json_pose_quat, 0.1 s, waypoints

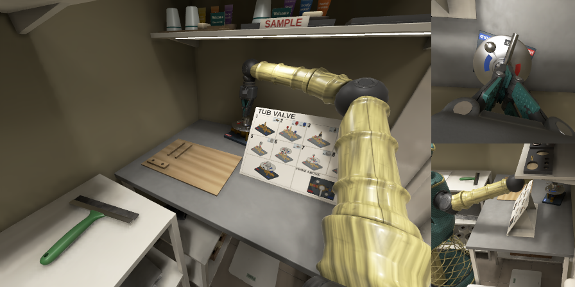R 803 -643 165, 0 0 -100, 95 31 0, 0. Base. Head -30 31. Camera 128 -47 496, 74 -43 -52, -51 -86 0
{"arm": {"position": [0.803, -0.643, 0.165], "rotation": [0.001, -0.587, -0.810, 0.000], "gripper": 0.000}, "base": [0.000, 0.000, 0.000], "head": [-0.530, 0.541]}

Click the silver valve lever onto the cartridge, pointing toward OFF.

{"arm": {"position": [0.803, -0.642, 0.162], "rotation": [0.000, -0.591, -0.807, 0.002]}, "base": [0.000, 0.000, -0.001]}
